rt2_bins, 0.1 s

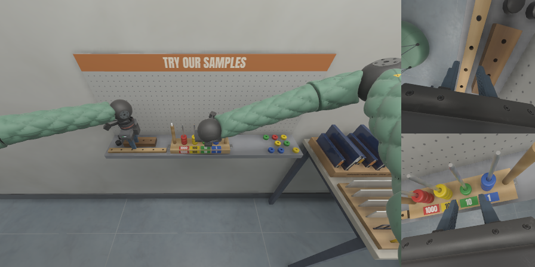R 690 -35 105, 58 0 -82, 0 -100 0, 41. L 705 327 60, 0 0 -100, 100 0 0, 34. Base. Head 0 44. Camera 147 1 674, 72 -1 -70, -1 -100 0

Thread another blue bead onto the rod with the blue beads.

0 128 109 128 128 128 128 160 128 128 128 128 128 128 176 128 128 128 128 128
